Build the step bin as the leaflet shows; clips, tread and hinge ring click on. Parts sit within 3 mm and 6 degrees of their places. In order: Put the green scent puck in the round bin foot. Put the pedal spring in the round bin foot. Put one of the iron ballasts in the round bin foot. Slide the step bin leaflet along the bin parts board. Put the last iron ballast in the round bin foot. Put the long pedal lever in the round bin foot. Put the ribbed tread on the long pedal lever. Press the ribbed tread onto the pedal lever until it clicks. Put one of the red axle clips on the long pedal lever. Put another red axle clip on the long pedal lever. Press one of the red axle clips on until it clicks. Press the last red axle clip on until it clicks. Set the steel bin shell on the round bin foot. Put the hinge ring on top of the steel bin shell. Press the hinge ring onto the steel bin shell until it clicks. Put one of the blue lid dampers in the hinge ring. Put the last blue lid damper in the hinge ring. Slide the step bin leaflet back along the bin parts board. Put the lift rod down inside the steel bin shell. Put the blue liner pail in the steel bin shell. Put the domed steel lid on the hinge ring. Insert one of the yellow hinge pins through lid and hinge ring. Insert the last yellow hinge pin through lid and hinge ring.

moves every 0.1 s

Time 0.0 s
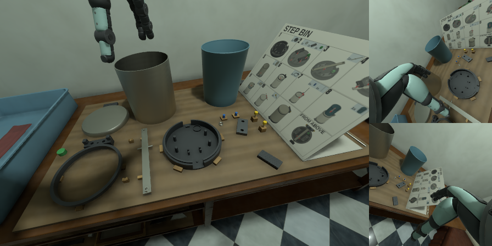C543 R565508271500600500525500597081t513490603i518589604m503590605e613499210 L480509300500600500475500403080t513510603i518411604m503410605e406497277

R499499499 L499498499m500501500
L493494507500499501500t500494501i500506501m500506500
L483488519500497502500t500489501i500511501m500512500
R500498499 L472493525500496503500t500489501i500512501m500512500
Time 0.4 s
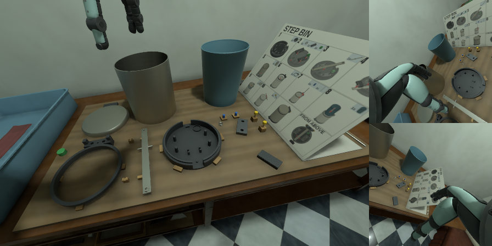C543 R565508271500600500525500597081t513490603i518589604m503590605e612499210 L477507304499600500477499403076t513505604i518417605m503416605e406497277

L462506525501496503500t500488500i500511500m500512500
L457515521501496503500t500489500i500511500m500512500
L455519517500496503500t500489500i500510500m500511500
L455521514500496503500t500492500i500504500m500503500
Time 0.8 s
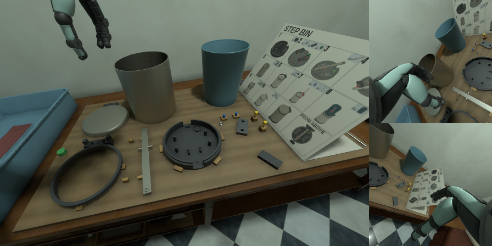C543 R565508271500600500525500597081t513490603i518589604m503590605e613499209 L456514315494600499483498401045t513490605i518432606m504432605e395505275

L455522513501496504500t501475496i500515498m500508499
L456521512501496504500t500498500i500502500m500502500
L456521512500496503500t501486497i500511498m500508499
L456522512500496503500t499510501i500495500m500499500
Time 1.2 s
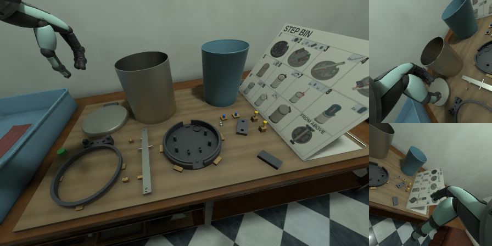C543 R565508271500600500525500597081t513490603i518589604m503590605e613499210 L439523321490599500489498401029t513480604i518439605m504436605e383515267

L456523511500496503500i500496500
L456523511500496503500
L456522511501497503500
L457522510501497503500
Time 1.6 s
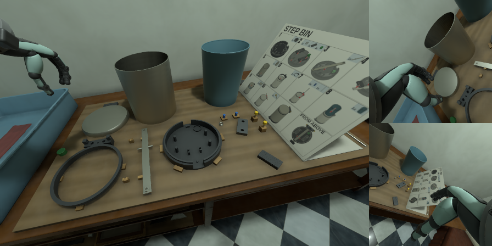C543 R565508271500600500525500597081t513490603i518589604m503590605e613499210 L416535327485599499495498400039t512487604i518435605m503435605e375521257

L457523509500496503500
L457524509500496504500
L457525509501496504500
L458526509501496503500
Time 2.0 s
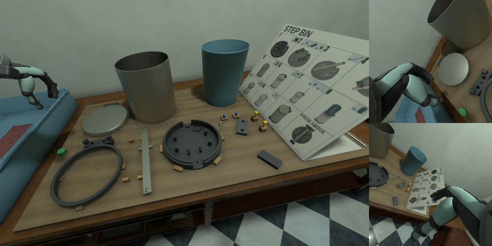C543 R565508271500600500525500597081t513490603i518589604m503590605e613499210 L397547332481598498501498400040t512487604i518435605m503435605e371523247

L458526508501496503500
L459528506500495504500
L461531503500495504500e497505494
L471534497501495504500
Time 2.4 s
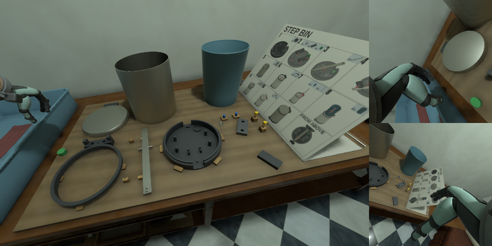C543 R565508271500600500525500597081t513490603i518589604m503590605e613499210 L379561334476597497508499400040t512487604i518435605m503435605e369525242

L484537488501495504500
L498536480500495504500
L513530475500496503500
L518524477501497502500
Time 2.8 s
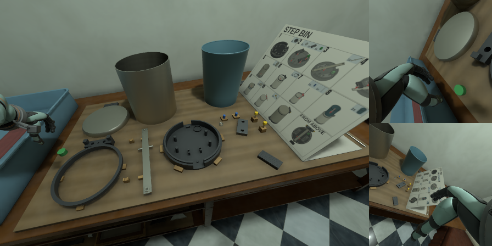C543 R565508271500600500525500597081t513490603i518589604m503590605e613499210 L379577326471595496515500401040t512487604i518435605m503435605e368525236

L513520484500498502500
L507513492
R500499499 L503505497500499500500
L501499499
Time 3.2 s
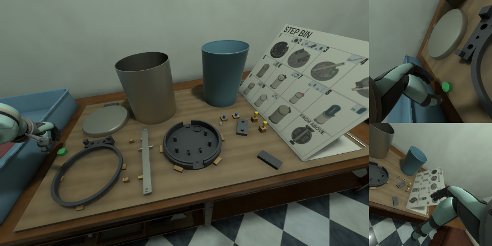C543 R565508271500600500526500597081t513490603i518589604m503590605e613499210 L382582323469595495517500401040t512487604i518435605m503435605e368525235

hold
hold
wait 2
L500497499
hold
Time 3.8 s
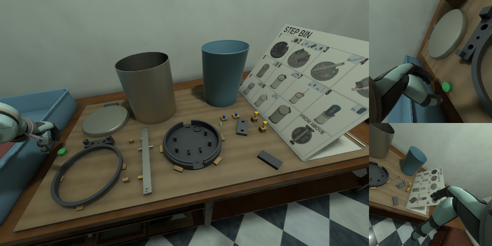C543 R565508271500600500525500597081t513490603i518589604m503590605e613499210 L382582323470595495517500401040t512487604i518435605m503435605e368525235

hold
hold
L502506499
L503514499500501500500
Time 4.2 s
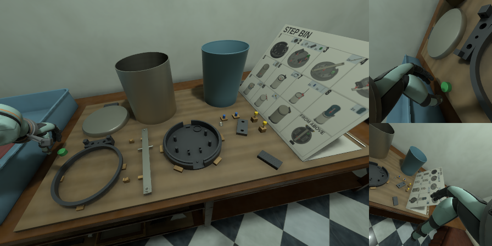C543 R565508271500600500525500597081t513490603i518589604m503590605e613499210 L382584323470595495517500401040t512487604i518435605m503435605e368525236

L503516499
L501514499e500504507
L501512499
L501511499
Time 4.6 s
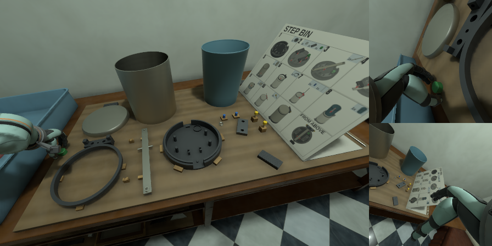C543 R565508271500600500525500597081t513490603i518589604m503590605e613499210 L383590323470595495516500401040t512487604i518435605m503435605e368525238

hold
L500500499
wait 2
Lt501496500i500502500m500502500
Lt501494500i500505500m500504500
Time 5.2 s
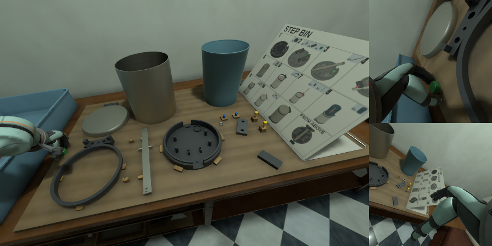C543 R565508271500600500525500597081t513490603i518589604m503590605e613499210 L383592323470595495516500401037t512486604i518436605m503436605e368525238

Lm500504500
Lt500495500i500504500m500504500
Lt500496500i500504500m500504500
Lt500496500i500504500m500504500
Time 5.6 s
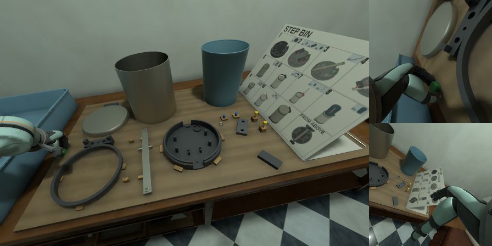C543 R565508271500600500525500597081t513490603i518589604m503590605e613499210 L383592323470595495516500401026t513480604i518441605m504441605e368525238

Lt500496500i500504500m500504500
Lt500496500i500504500m500504500
Lt500498500i500502500m500504500
Lt500499500i499500500m500499500
Lt500494498i500503499m500501499
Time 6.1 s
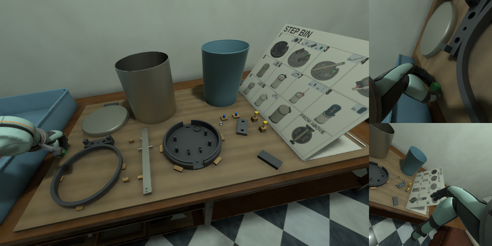C543 R565508271500600500525500597081t513490603i518589604m503590605e613499210 L383592323470595495516500401022t513478605i517443605m503443605e368525238

Lt501489497i500506498m500502499
Lt501486496i500509498m500504499
hold
Lm500505499
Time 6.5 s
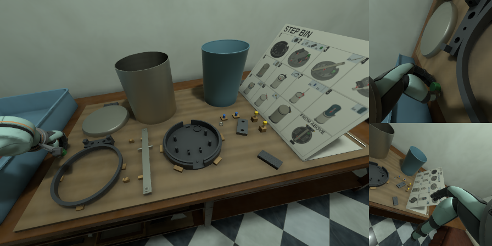C543 R565508271500600500525500597081t513490603i518589604m503590605e613499210 L383592323470595495516500401019t513476604i518444605m503444605e369525238

hold
hold
L500488499
L501478499500501500500
L505473499500505500500
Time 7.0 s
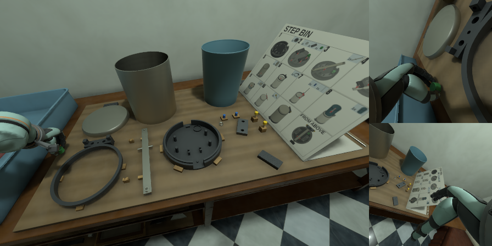C543 R565508271500600500525500597081t513490603i518589604m503590605e613499210 L383588323470595495515500401019t513476604i518444605m503444605e368525237

L510471500500509500500
L520471502500513500500
L531471503500517500500
L536472504500518500500e500503509
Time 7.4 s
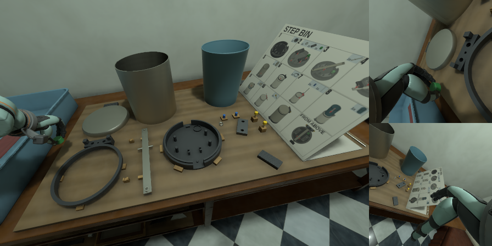C543 R565508271500600500525500597081t513490603i518589604m503590605e613499210 L392575324469595501496500400019t513476604i518444605m503444605e368525235

L537473504500518500500e500504513
L538475504500518500500
L539476504500518499500
L540479504500518499500
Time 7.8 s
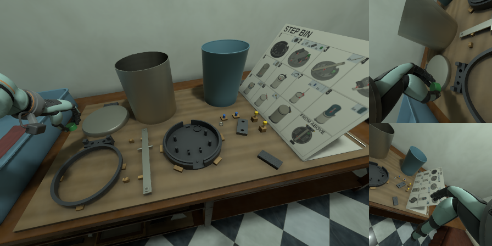C543 R565508271500600500525500597081t513490603i518589604m503590605e613499210 L409565327471595510468500405019t513476604i518444605m503444605e369525241

L540482504500518500500
L541484505500518500500
L542487505500518499500
L543490505500519499500
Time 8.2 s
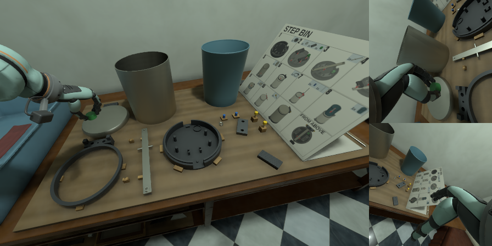C543 R565508271500600500525500597081t513490603i518589604m503590605e613499210 L427558329474595517443499418019t513476604i518444605m503444605e372524252

L543491505500519500500
L543493505500518500500
L544495505500518499500
L544497505500518499500
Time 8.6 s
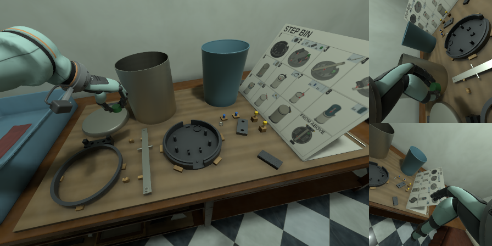C543 R565508271500600500525500597081t513490603i518589604m503590605e613499210 L447556332480595523422499437019t513476604i518444605m503444605e378522265

L545498505500518499500e521496530
L544500505501518500500
L543502505501518500500
L542504505500518499500
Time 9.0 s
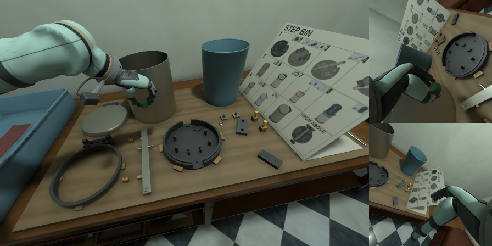C543 R565507271500600500525500597081t513490603i518589604m503590605e613499209 L467556335487595528408499461019t513476604i518444605m503444605e388521277

L541506505500518499500
L539509505500518499500
L538512504501518499500
L535517504501518500500
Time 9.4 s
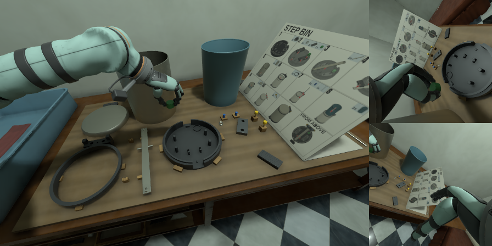C543 R565507270500600500525500597081t513490603i518589604m503590605e613499209 L483560337495596529401499485019t513476604i518444605m503444605e399524289

L532522504500518499500
L528528503500518499500e524521519
L525532503501518500500e524522517
L520533502501517500500e521525514
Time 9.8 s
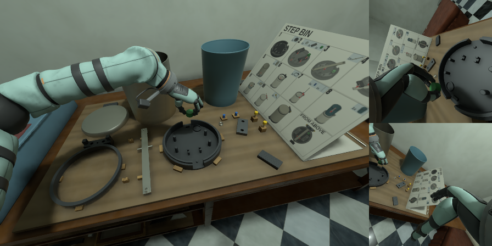C543 R565508270500600500525500597081t513490603i518589604m503590605e613499209 L498574340505595530401500517019t513476604i518444605m503444605e410532297

L514532501500516499500e517526511
L507527500500513499500
L502521499501509500500
L500510499t500488497m501505498
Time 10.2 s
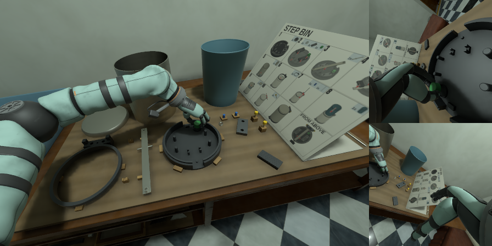C543 R565508270500600500525500597081t513490603i518589604m503590605e613499209 L503586340511595528407500536019t513476604i518444605m503444605e415542300

L499502499500501500500
hold
hold
L498498501
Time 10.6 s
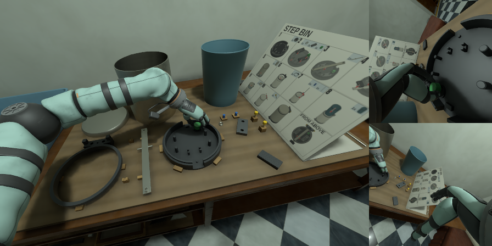C543 R565508270500600500525500597081t513490603i518589604m503590605e613499209 L503587340511595528407500537019t513477604i518445605m504444605e415542301

L497499503
hold
L499498500
hold
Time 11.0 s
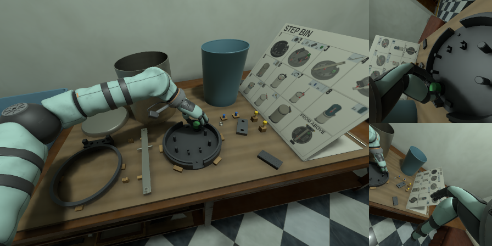C543 R565508270500600500525500597081t513490603i518589604m503590605e613499209 L502587341511595528407500537019t513477604i518445605m504444605e415543301

hold
L499501499501500500500
L499504499
L500504499501500500500
L500503499
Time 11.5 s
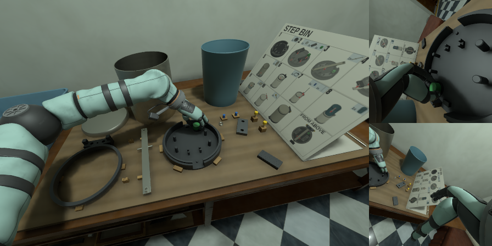C543 R565508270500600500525500597081t513490603i518589604m503590605e613499209 L502589341511595529407500537019t513477604i518445605m504444605e415543301

hold
hold
Lt502488497
L499500499
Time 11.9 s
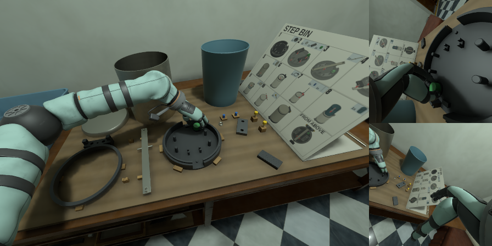C543 R565508271500600500525500597081t513490603i518589604m503590605e613499209 L502590341511595529407500537019t512476604i518445605m504444605e415544301

Lt502491498i499506498m500504498
Lt500497499i500502499m500501499
Lt499500500i500499500m500499500
Lt499501500i500499500m500498500
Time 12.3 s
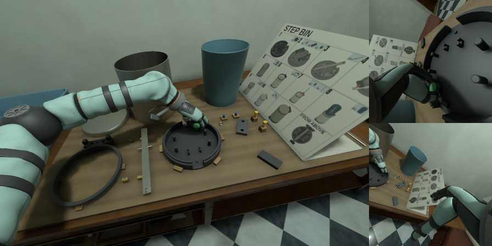C543 R565508270500600500525500597081t513490603i518589604m503590605e613499209 L502590341511595529407500537021t512477604i518444605m504443605e415544300

Lt499502500i500498500m500498500
Lt500502500i500498500m500498500
Lt500504500i500496500m500497500
hold
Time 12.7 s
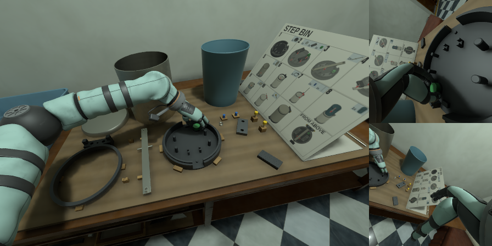C543 R565508270500600500525500597081t513490603i518589604m503590605e613499209 L502590341511595529407500537026t512480604i518441605m504441605e415544301

hold
Lt501501500
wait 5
L499499498
hold
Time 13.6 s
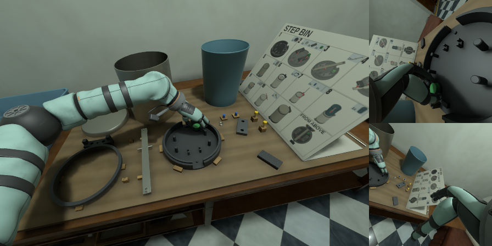C543 R565508270500600500525500597081t513490603i518589604m503590605e613499209 L502590341511595529407500537030t513482604i518439605m504439605e414544300

hold
hold
L500487499
L500477499500499500500
L500478499498496500500
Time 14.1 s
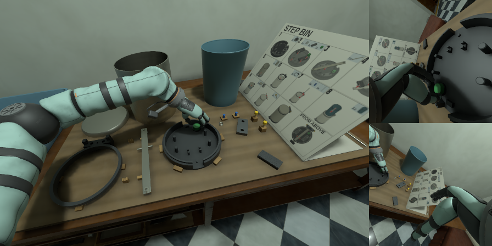C543 R565508270500600500525500597081t513490603i518589604m503590605e613499209 L502587341511595529407500536030t513482604i518439605m504439605e414542300

L500482500496493501500
L500486500494490501500
L502489500492487500500
L508492502492485500500
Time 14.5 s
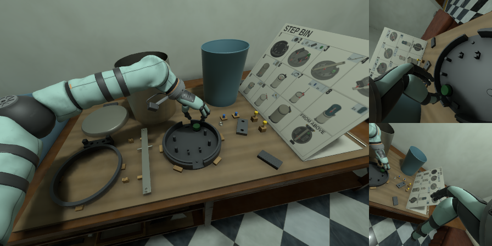C543 R565508270500600500525500597081t513490603i518589604m503590605e613499209 L502580341506597521402501522030t513482604i518439605m504439605e415537300

L515495503492485501500
L525498504492486501500e528493507
L534500505492486501500e537494508
L538501506492486501500
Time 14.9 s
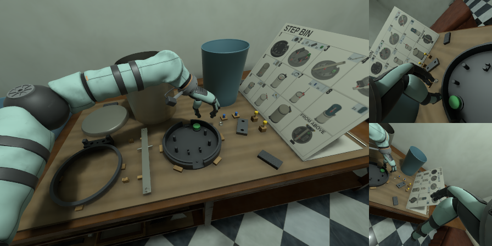C543 R565507270500600500525500597081t513490603i518589604m503590605e613499209 L513579343501600509400501499030t513482604i518439605m504439605e427534303

L537502505493488500500
L527505503496491500500
L516507502498494500500
L507504501499497500500
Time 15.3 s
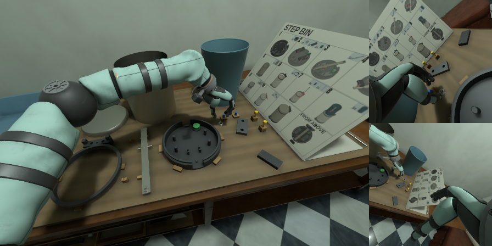C543 R565507270500600500525500597081t513490603i518589604m503590605e612499209 L525581345499600501401499485030t513482604i518439605m504439605e439534304

L501501499
hold
hold
L500507501500499499500
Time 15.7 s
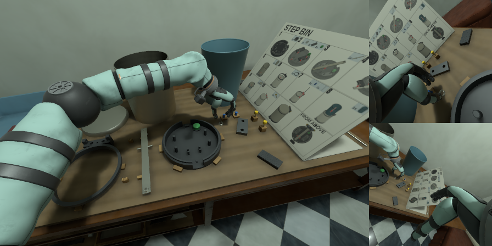C543 R565507270500600500525500597081t513490603i518589604m503590605e612499209 L525582345499600501401499484030t513482604i518439605m504439605e440535304

L500515502
L500517501500500499500
L500515500
L499513499
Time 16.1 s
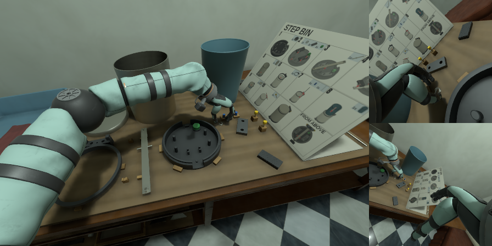C543 R565507270500600500525500597081t513490603i518589604m503590605e612499209 L526590346500600500401500483030t513482604i518439605m504439605e441539305

L499511499
L499506499
hold
hold
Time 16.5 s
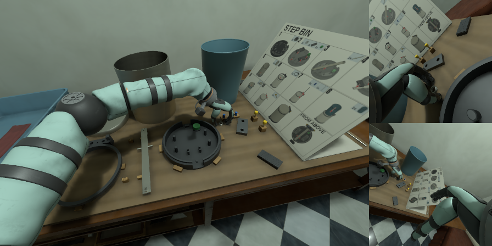C543 R565507270500600500525500597081t513490603i518589604m503590605e612499209 L526593346500600500401501483030t513482604i518439605m504439605e441542305

L499500499
Li500501500
hold
L499499499
hold
Lt500501500
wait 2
Lt500496500i500505500m500504500
hold
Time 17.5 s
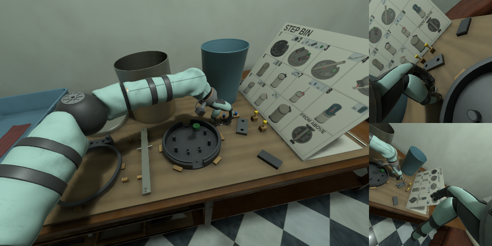C543 R565507270500600500525500597081t513490603i518589604m503590605e612499209 L526593346500600500401500483030t513482604i518440605m504440605e441541305

Lt500495500i500505500m500504500
Lt500495500i500506500m500504500
Lt500495500i500505500m500504500
Lt500494500i500506500m500504500
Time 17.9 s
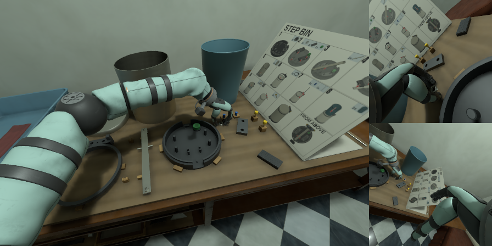C543 R565507270500600500525500597081t513490603i518589604m503590605e613499209 L526593346500600500401500483021t513480605i518447606m504445605e441541305

Lt500493500i500506500m500504501
Lt500493499i500506500m500504500
Lt500491499i500506500m500505500
Lt500491499i500506500m500506500
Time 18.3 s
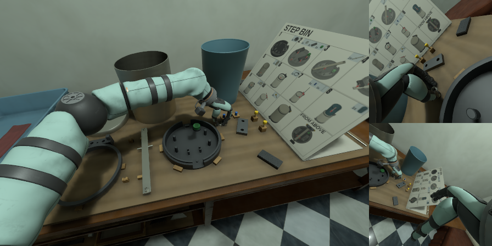C543 R565507270500600500525500597081t513490603i518589604m503590605e613499209 L526593346500600500401500483013t513477605i518453606m504450605e441541305

Li500505499
Lt500495499m500501500
Lt501492498i500504499m500501499
Lt501488496i499505498m500503498
